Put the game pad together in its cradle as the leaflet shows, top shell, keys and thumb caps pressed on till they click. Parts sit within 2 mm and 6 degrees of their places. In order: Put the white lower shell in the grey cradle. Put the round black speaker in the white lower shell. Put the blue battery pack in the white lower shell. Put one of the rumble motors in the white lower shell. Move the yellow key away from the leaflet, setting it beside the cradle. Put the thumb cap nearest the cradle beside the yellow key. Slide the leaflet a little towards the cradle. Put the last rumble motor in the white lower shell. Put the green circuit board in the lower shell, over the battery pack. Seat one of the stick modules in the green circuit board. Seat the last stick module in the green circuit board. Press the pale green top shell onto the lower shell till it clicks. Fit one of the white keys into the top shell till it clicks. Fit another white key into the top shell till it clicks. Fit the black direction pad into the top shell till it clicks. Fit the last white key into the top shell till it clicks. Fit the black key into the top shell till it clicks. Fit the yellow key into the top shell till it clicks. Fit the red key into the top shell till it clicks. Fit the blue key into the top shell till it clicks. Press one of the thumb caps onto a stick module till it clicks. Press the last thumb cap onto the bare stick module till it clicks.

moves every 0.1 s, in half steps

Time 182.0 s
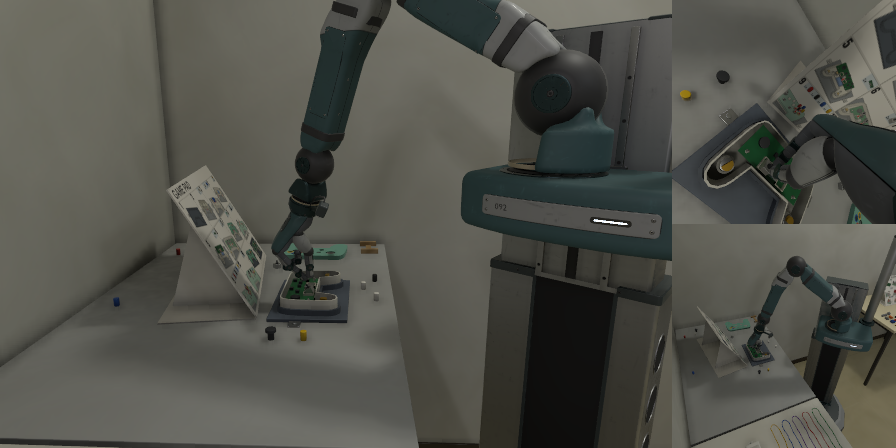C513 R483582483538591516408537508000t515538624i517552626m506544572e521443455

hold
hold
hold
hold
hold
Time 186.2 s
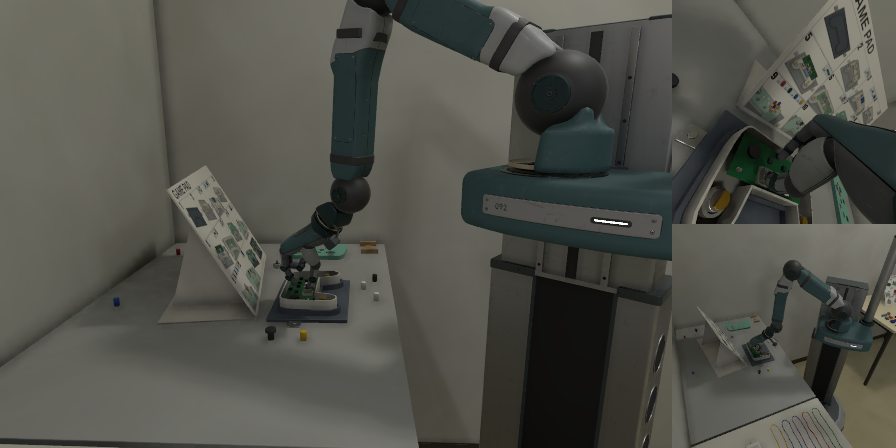C513 R481586486504597522407496536013t515527625i515565625m506544574e518449458

R504490500
R504484500
R504480500t500500499
R502486498t500498500
Rt499498500
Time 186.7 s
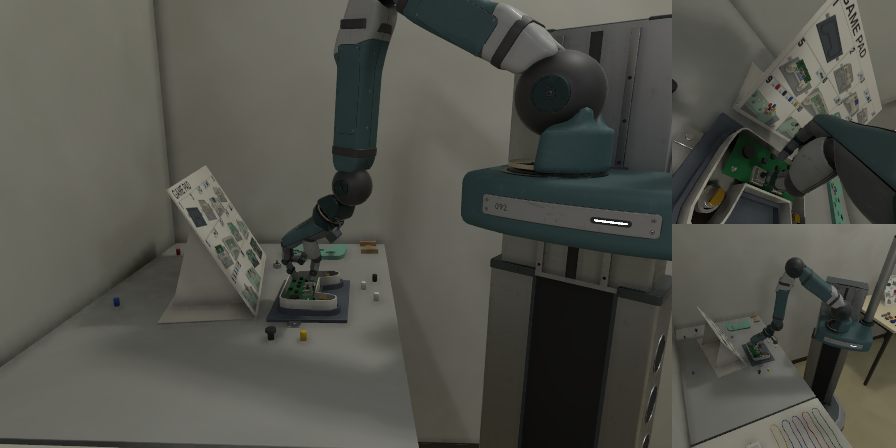C513 R481583485504597522407496536011t516529624i515565625m506544574e520445457

R500500500
hold
hold
R500492500
R500486500
R500490500
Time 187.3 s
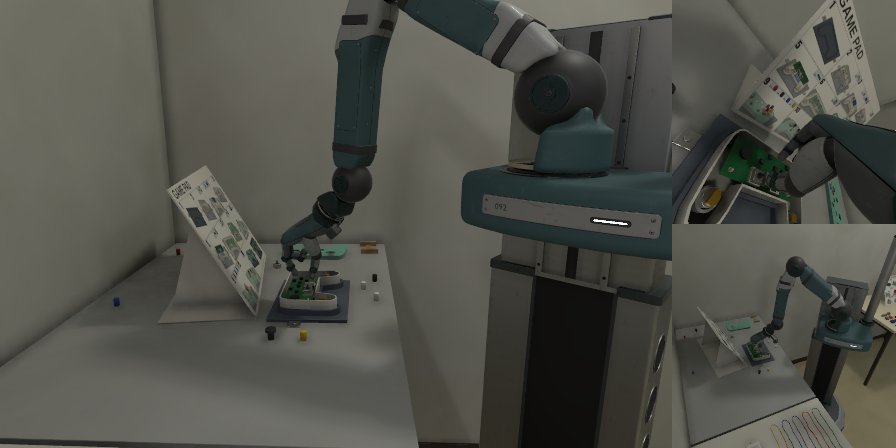C513 R482581485504597523407496536011t515528624i515565625m506544574e521444457

R500496500
hold
hold
hold
B492500505
B479500515
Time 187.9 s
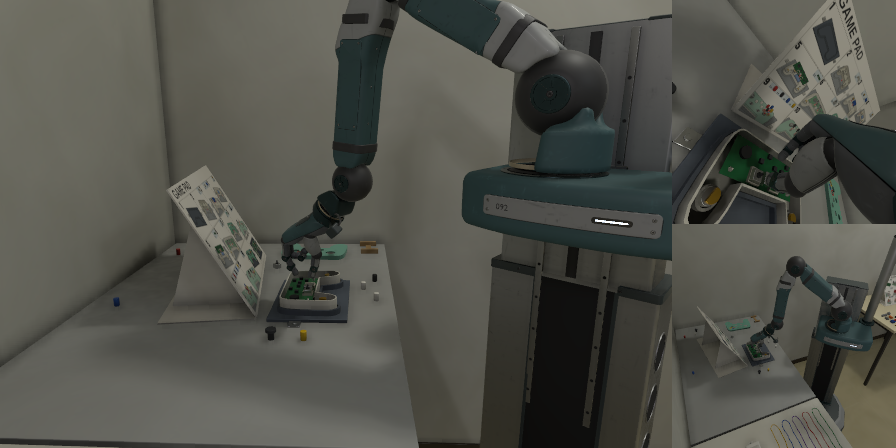C513 R482581486504597523406496535011t515528624i515565625m506544574e522444457

B464499526
B452498535
R500500500 B445498540
B442498542
R498500498 B442498542
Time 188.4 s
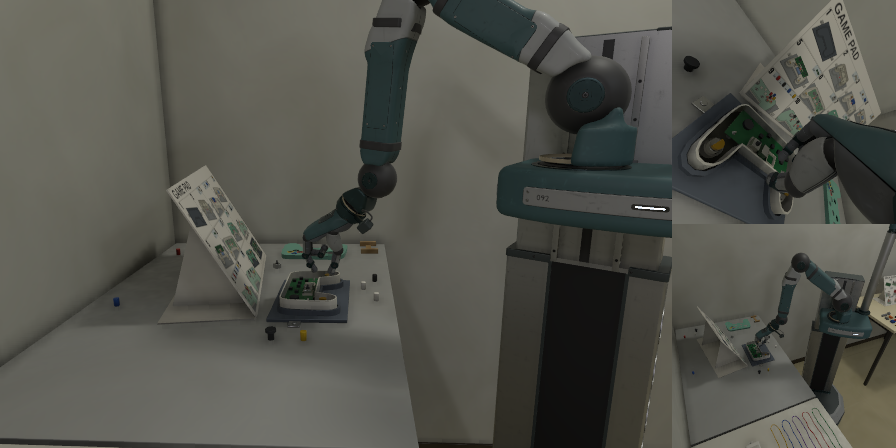C513 R493581491501597523402496521011t515528624i515565625m506544574e535444467

B447498538
B456499532
B468499523
B484499512
R500500500
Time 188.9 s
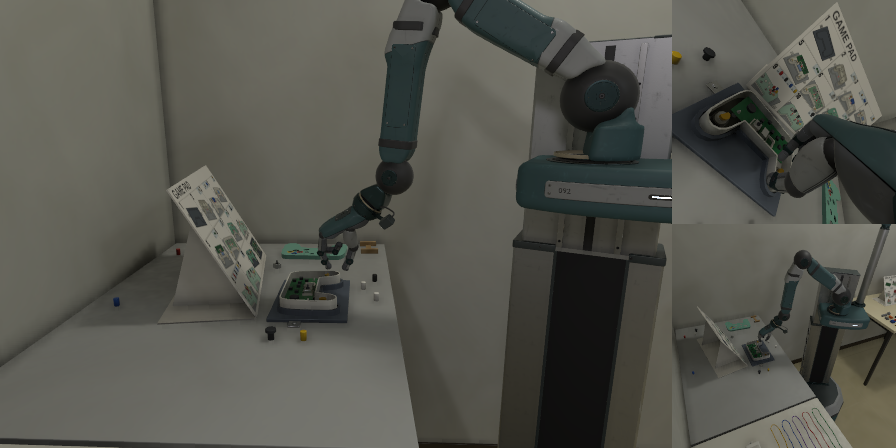C513 R500581496499597523401496513011t515528624i515565625m506544574e545444477

hold
R500500500
hold
R500500500
hold
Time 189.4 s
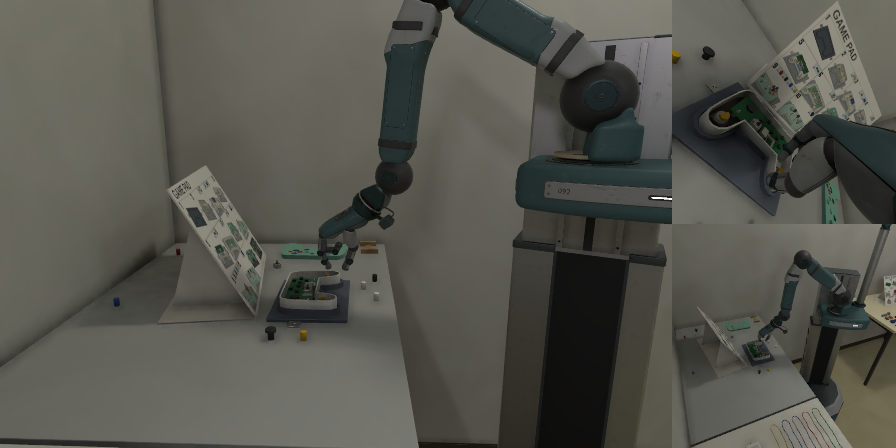C513 R499581496499597523401496513011t515528624i515565625m506544574e545444477

hold
hold
R491498513496506500500 B500500500
R478498529490514497500
R467498546484522495500
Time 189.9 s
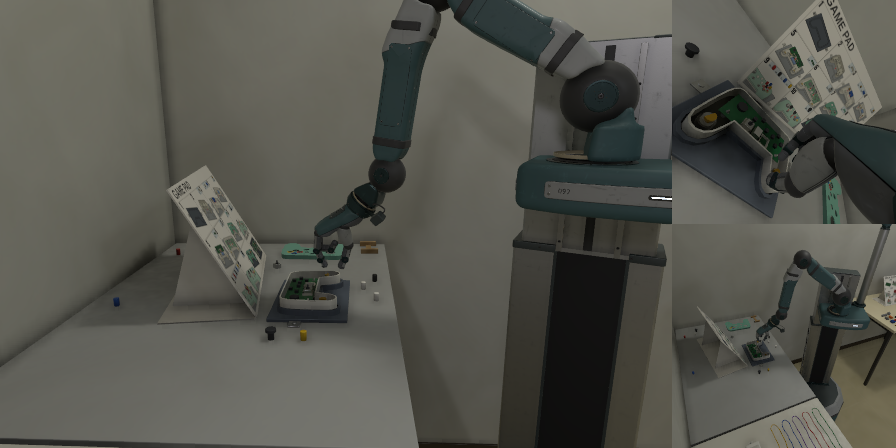C513 R497581499501598520402497518011t515528624i515565625m506544574e545444478

R460498556482526495500
R460496559482528495500
R460496559482528495500
R458496561482528495500
R458498561482528497500
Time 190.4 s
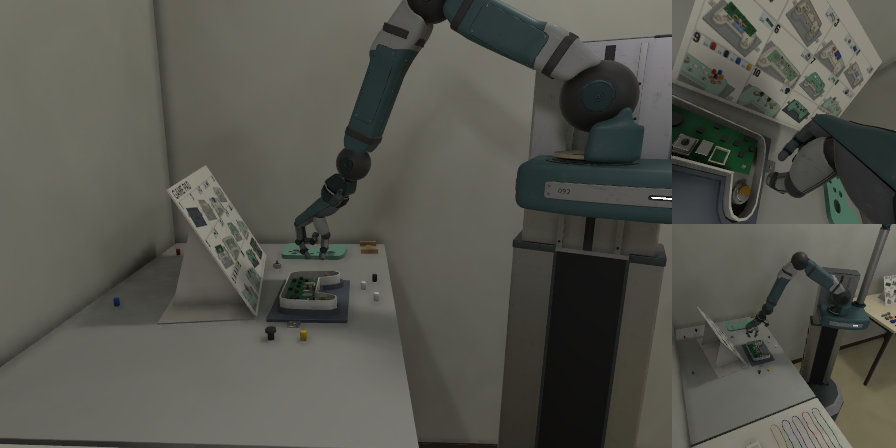C513 R485580515509600499411509544011t515528624i515565625m506544574e545447484

R458498563482528497500
R458498563482528495500
R458498563484528495500
R458500563484530497500
R456502563484530495500
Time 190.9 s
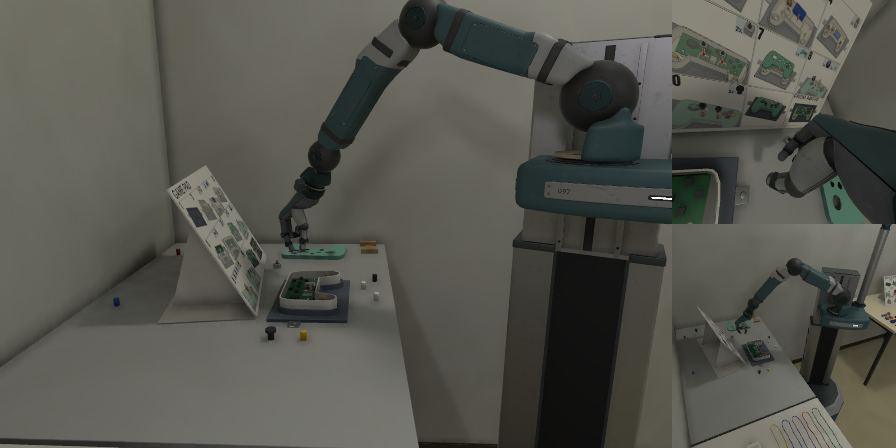C513 R474580531511597480427522565011t515528624i515565625m506544574e543458492

R456504565484530495500
R458506565486528495500
R460510561486528495500
R469516546490522497500
R478520531494514500500
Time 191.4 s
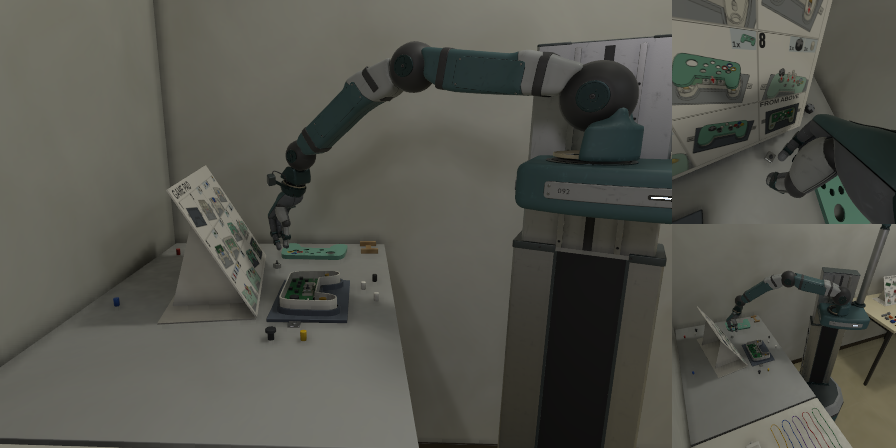C513 R463583545509593465445534576011t515528624i515565625m506544574e540478499

R489514515498506500500
R498504506
hold
hold
R492516505
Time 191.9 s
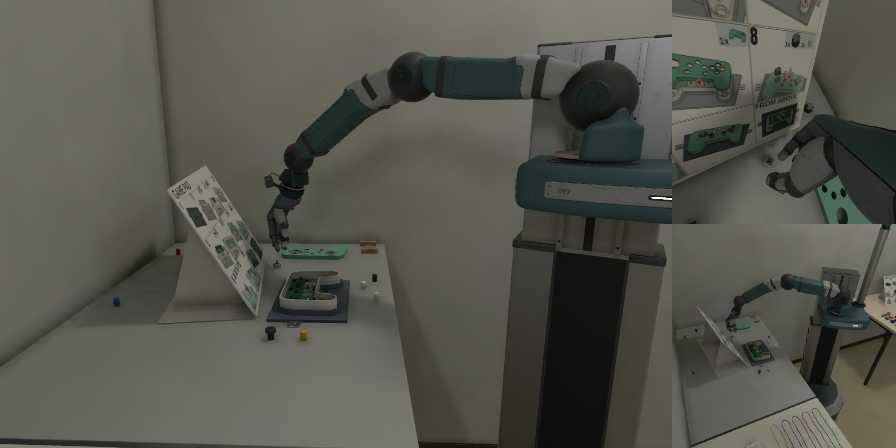C513 R462584547509593465446534577011t515528624i515565625m506544574e539483499

R483532509
R484538507
R490534503
R496530502
R498526502
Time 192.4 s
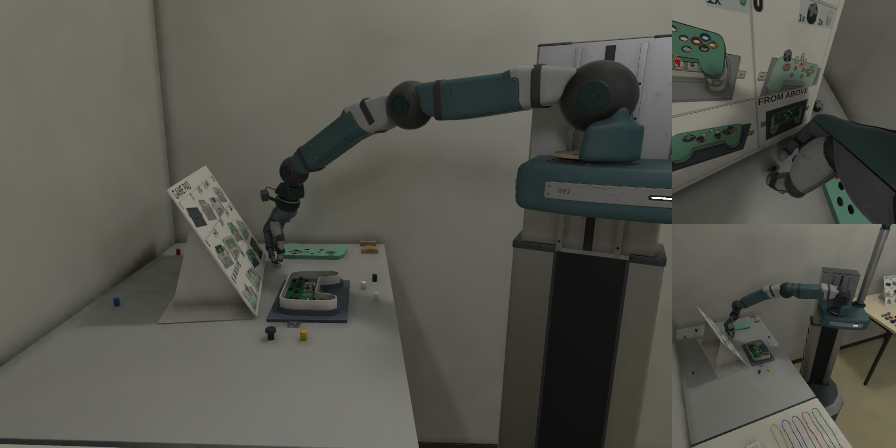C513 R459594548509593465446535577011t515528624i515565625m506544574e538496500

hold
R500506500
Rt500505500i500496500
hold
Rt500505500i500496500
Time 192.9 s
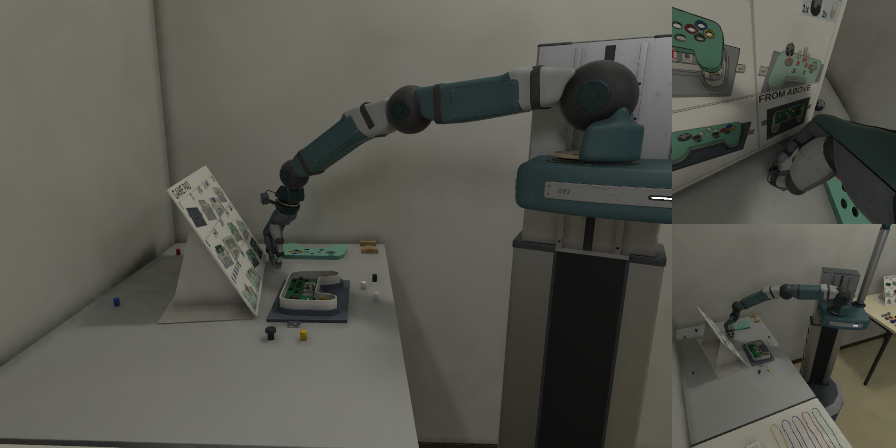C513 R459595548509593465446534577005t515532625i515561625m506544574e538499500

Ri500496500
Rt500499500i500496500
Ri501496500
Rt500504499i500498499
Rt501509497i501496498m500500498
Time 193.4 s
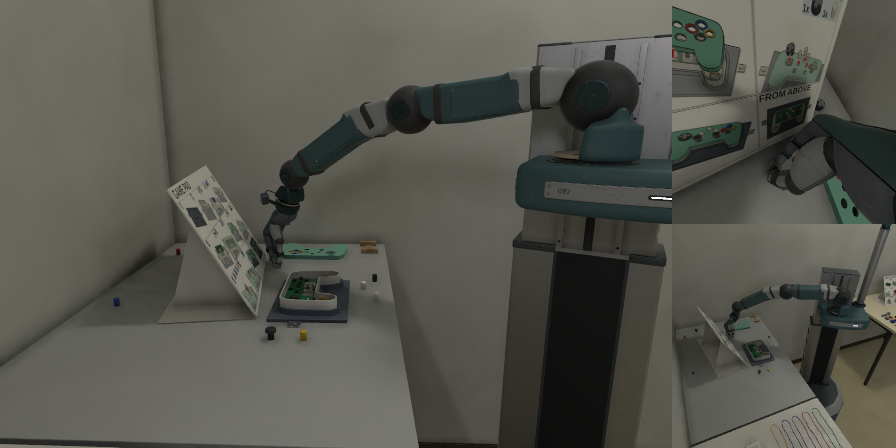C513 R459595548509593465446534577003t515532624i516558625m506544574e538499500

Rt501510498m500500497
Rt501508498i501496499m500500497
Ri501494498m500500497
Rt500507498i501492498m500500497
Rt500508498m500500497
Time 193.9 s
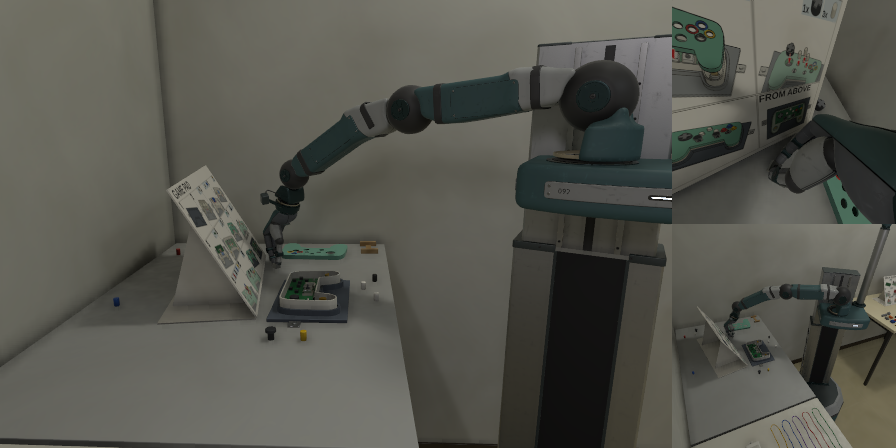C513 R459595548509593465446534577001t515535624i516558625m506544570e538499500

R500496500
R500476498i501492497m500500497
R502454494500498500500
R514448469500488496500t501509497i501491497m500500497
R524450441501476492500
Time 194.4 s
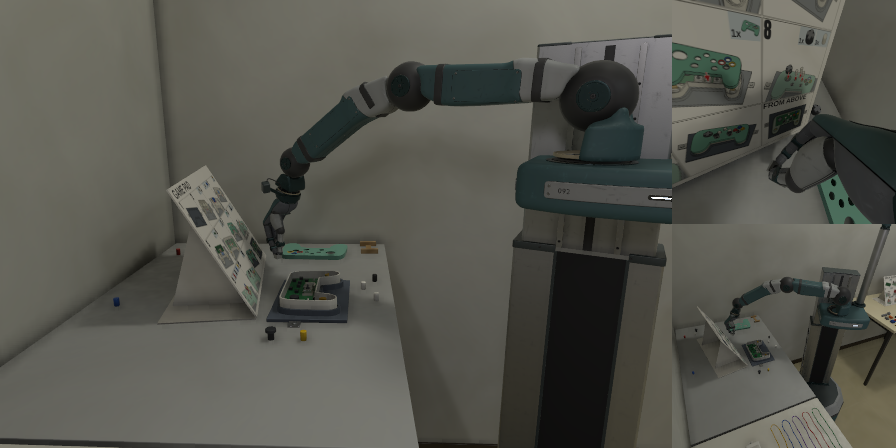C513 R461587545511593465444534575001t515535624i516557625m506544566e538487499

R529462426501470490500m500500497
R533476418501468490500
R534486416501466488500
R533490418501466488500
R531492418501466488500
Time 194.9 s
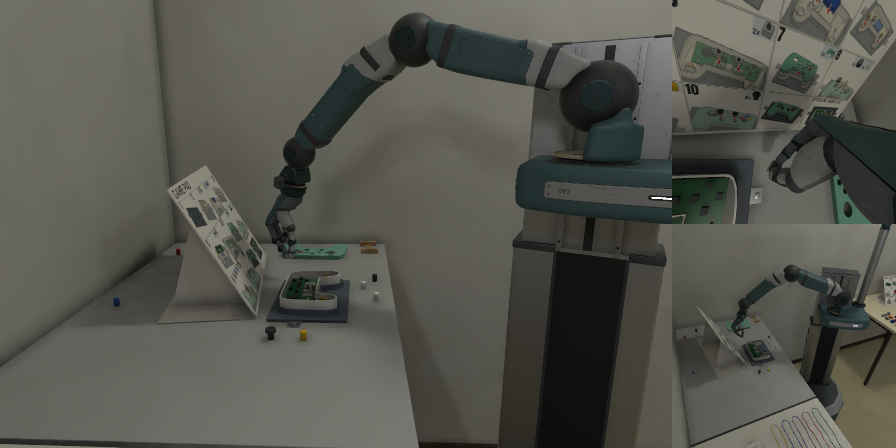C513 R471581523530592474426540554000t515536624i516558625m506544563e538466491

R531494420501466490500
R531498420501466490500
R531500422501466490500
R531504424499466490500
R527508428499468490500
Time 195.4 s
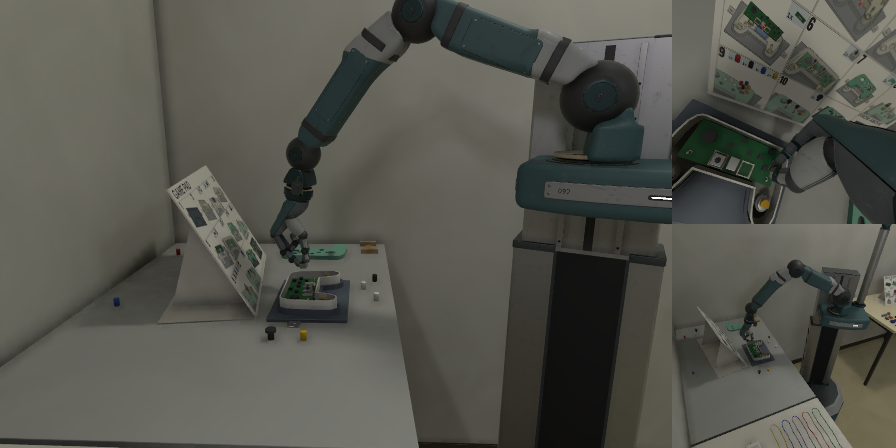C513 R480580502544589487416546529000t515536624i516558625m506544563e538457481

R520514445501476492500
R514520463500484496500
R507516480
R502506494
hold
hold
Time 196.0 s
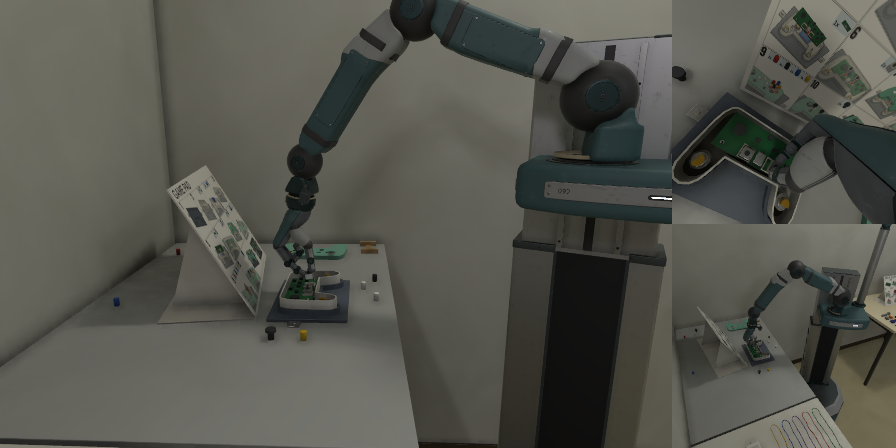C513 R483584496547588491415548520000t515536624i516558625m506544563e537456477

R500506500500500498500
R502514500
R502516500
R500514500
R500510500
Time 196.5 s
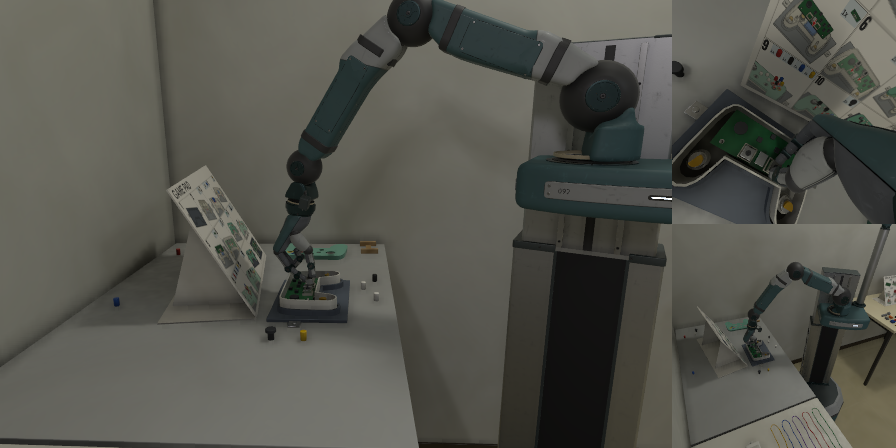C513 R483587496548587491415549520000t515536624i516558625m506544563e536458478

R500506500
R498502498
R498500496500500502500
R500500496503500508500
R504500498505498514500
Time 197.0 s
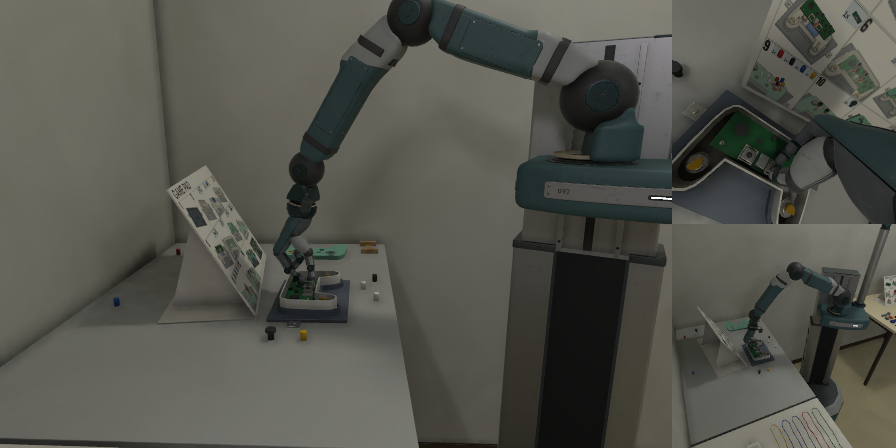C513 R483588495544589492413545521000t515535624i516558625m506544563e536458478

R506502498507498518500
R506502498507498518500
R504500498505498510500
R502500500
hold
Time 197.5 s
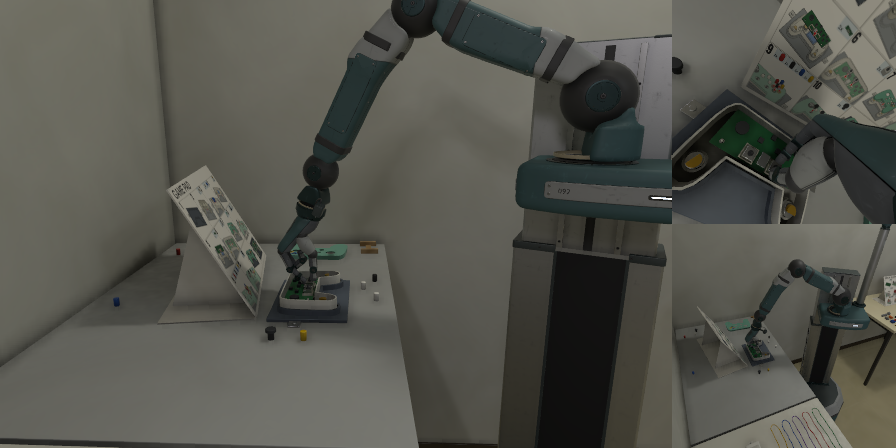C513 R483588495535593497409535521000t515535624i516558625m506544563e537455477

R500500500500500500500
Rt501506499i501493498m500501499
Rt500502499i500498499m500501500
Rt500499500i500501500m500499500
Rt500497500i500503500m500499501
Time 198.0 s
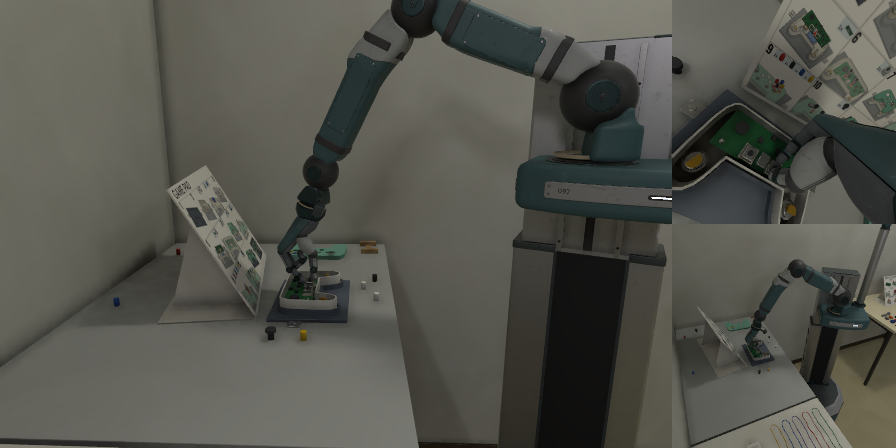C513 R483588495535593497409535521003t515534624i516559625m507544563e537455477

Ri500503500
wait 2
Ri499501500m500500502
R500498500
R500486500m500500502
R500474500m500500502
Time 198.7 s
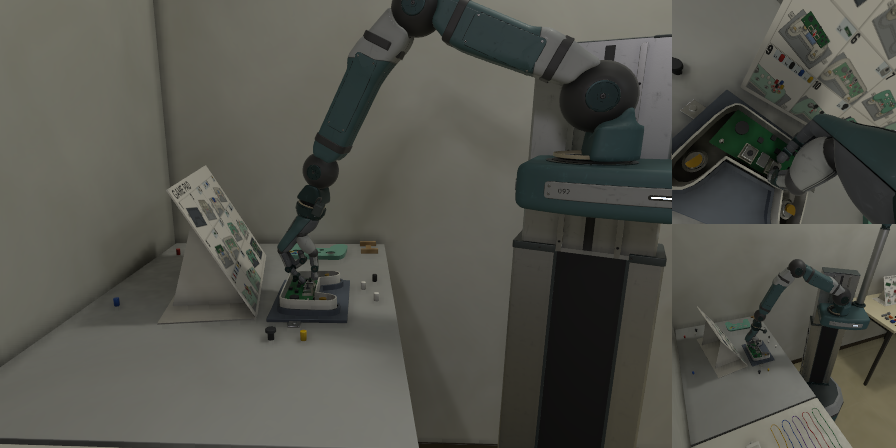C513 R483587495535593497409535521006t515532624i515562625m507544566e538454477

R500470500t500499500m500500505
R500474500i500501500m500500505
R500484500m500500505
Rm500499503
Rm500500502
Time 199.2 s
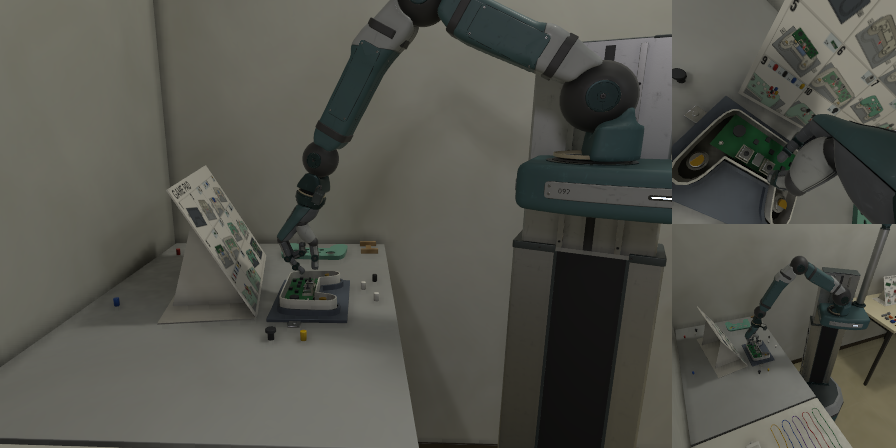C513 R483582495535593497409535521007t515531624i515563625m507543573e540450476

Rm499500502
R500498500t500493500i500506500
R502486498500504504500t500481500i500518500
R504474494499510508500t500471500i499529500
R509476491499518512500t500471500i500528500
R509486489497522516500
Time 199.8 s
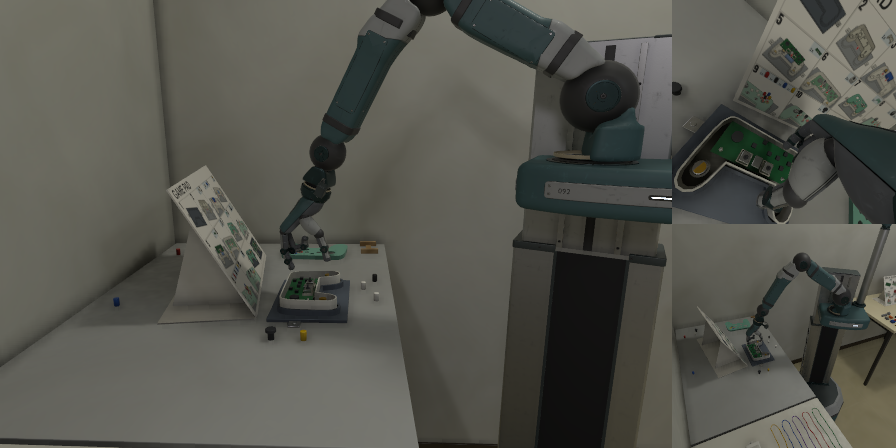C513 R484577494528596493409529530053t515501625i515594626m506543574e542446475

R509494487497524518500
R509498487495522518500
R509498491497518514500
R506498494497512510500
R504500496498506504500
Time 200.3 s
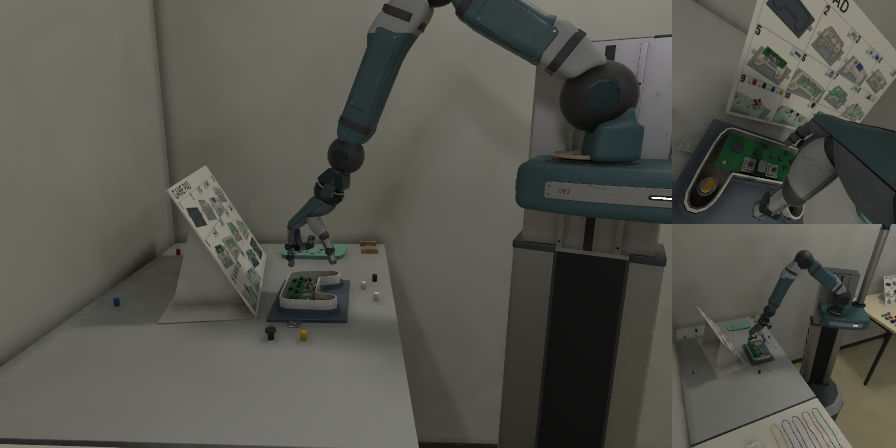C513 R486577491514598487412519543060t515495624i515597626m506543574e545442474

hold
hold
hold
B498500496
B490500486
B480501470
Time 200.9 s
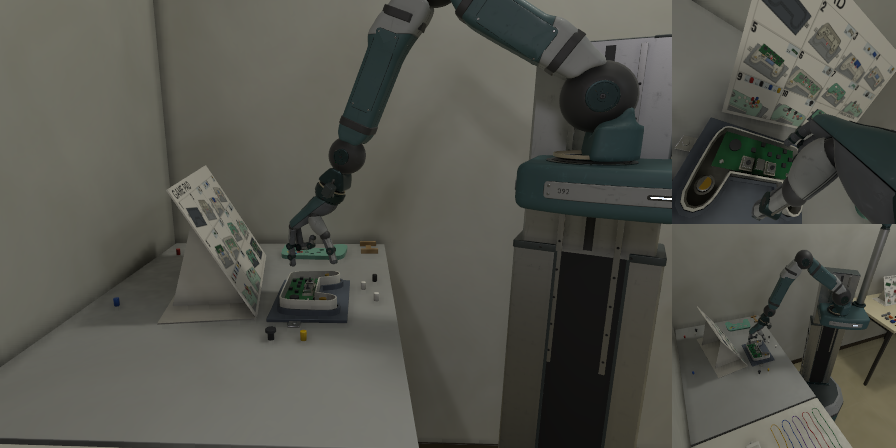C513 R486577492514598487412519544060t515495624i515597626m506543574e546442476

R502500506 B470501455
B462502444
B456503435
B453503430
B452503431
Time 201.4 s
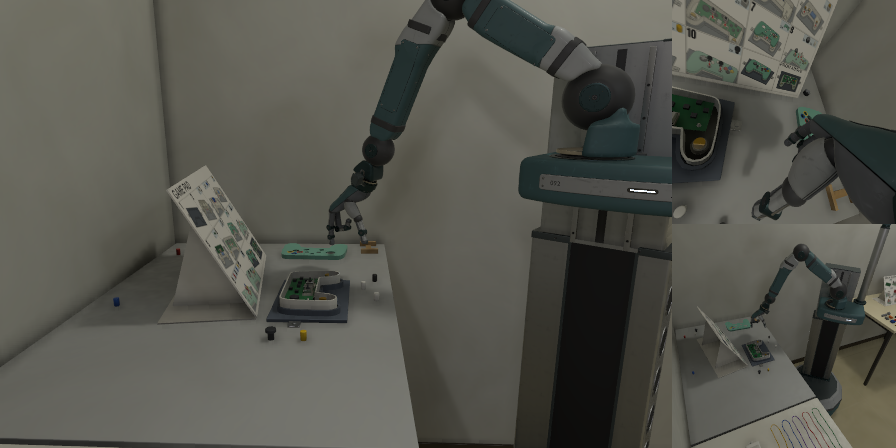C513 R509577538511598484425519563060t515495624i515597626m506543574e563443508

B453503432
B458503437
B465502449
B474501463
B483501477
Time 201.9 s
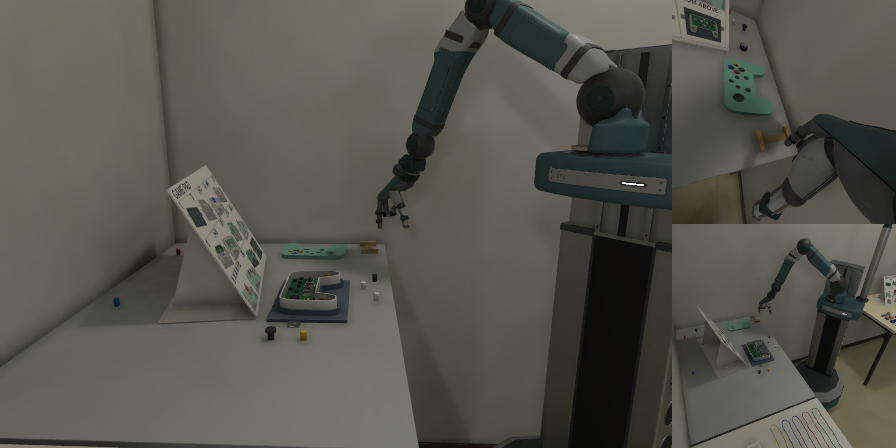C513 R540577575507598482440519577060t515495624i515597626m506543574e586443534

B494500489
R498500498 B505500494
B516500490
B526500481
B536500473
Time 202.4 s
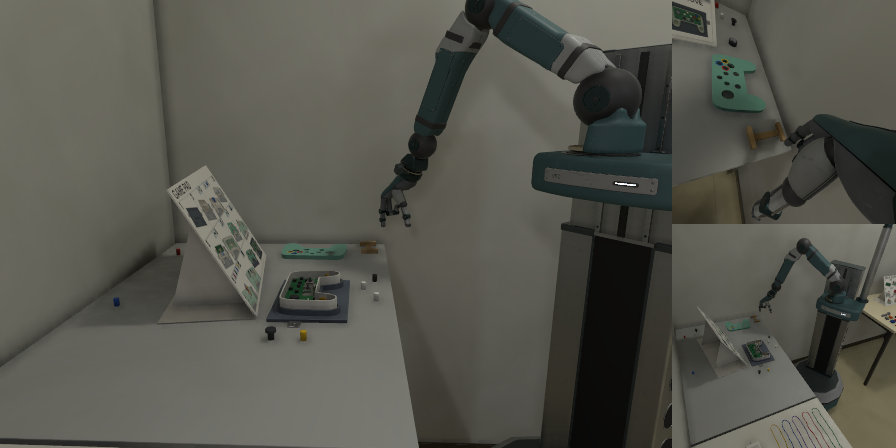C513 R540577577506598481443519580060t515495624i515597626m506543574e584442534

R500500500 B544499467
R500500500 B551498461
B558498458
B563498457
B566497454
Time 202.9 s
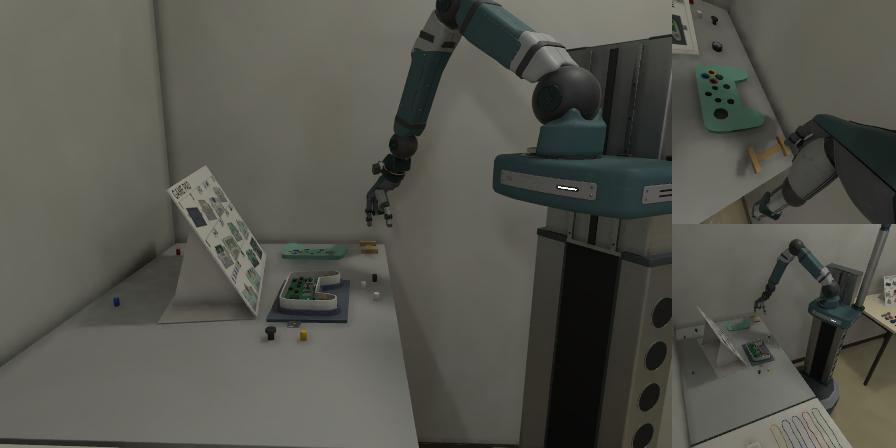C513 R530577578504598481453519586060t515495624i515597626m506543574e565442529

B568497451
B568497453
B566497454
B563497456
B559498460
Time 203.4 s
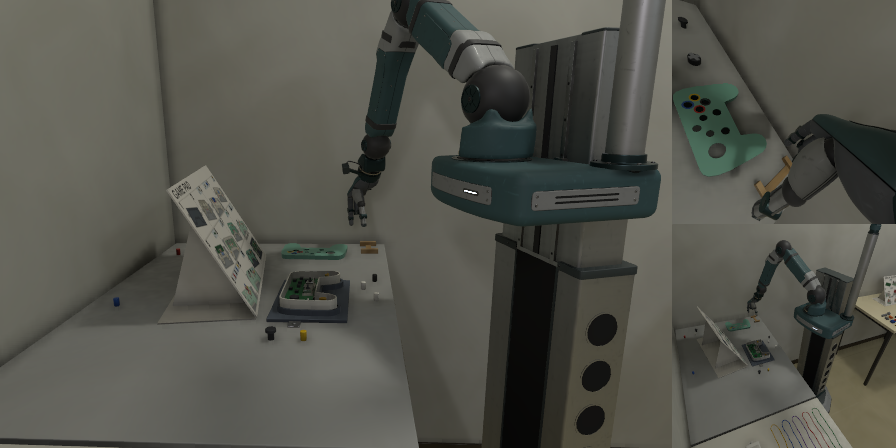C513 R513577581500598480471519594060t515495624i515597626m506543574e541442527

B552498465
B545498468
B536499475
B527499483
R500500500 B517499489
